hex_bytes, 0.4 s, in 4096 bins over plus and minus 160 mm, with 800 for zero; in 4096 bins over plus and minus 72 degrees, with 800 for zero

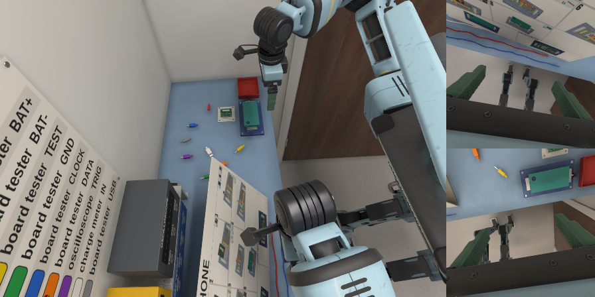R 87 554 560, 0 100 0, -5 0 100, 110. L 87 580 132, 0 100 0, -5 0 100, 110. Base. Camera 796, -7 83 55, 100 9 0

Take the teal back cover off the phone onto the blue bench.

84C8D087480080070E5D1800800800800800800000800800800
